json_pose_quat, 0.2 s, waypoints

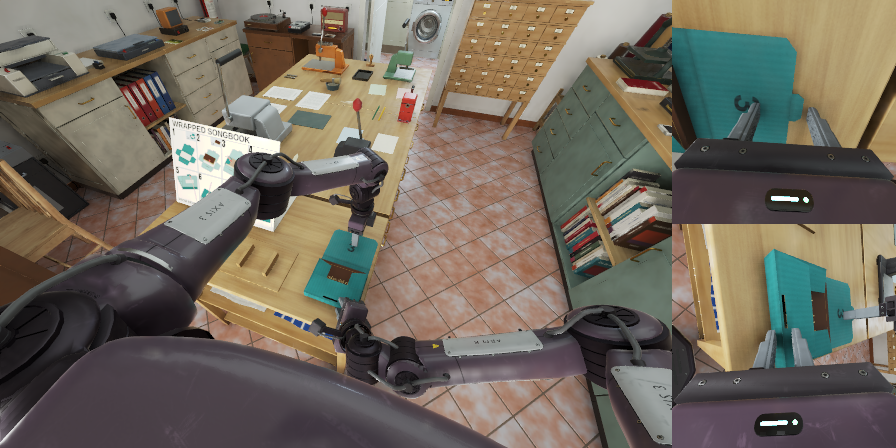R 340 90 30, 60 41 -69, 76 -2 65, 20. L 594 118 13, -3 0 -100, 100 -2 -3, 62. Base. Head 20 52. Camera 126 26 669, 58 21 -78, 34 -94 0
{"right": {"position": [0.340, 0.090, 0.030], "rotation": [0.098, 0.605, 0.692, 0.382], "gripper": 0.020}, "left": {"position": [0.594, 0.118, 0.013], "rotation": [0.011, -0.712, -0.702, 0.011], "gripper": 0.062}, "base": [0.000, 0.000, 0.000], "head": [0.351, 0.899]}

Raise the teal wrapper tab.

{"right": {"position": [0.339, 0.090, 0.028], "rotation": [0.096, 0.607, 0.692, 0.378]}, "left": {"position": [0.593, 0.119, 0.010], "rotation": [0.012, -0.714, -0.700, 0.012]}, "head": [0.349, 0.899]}
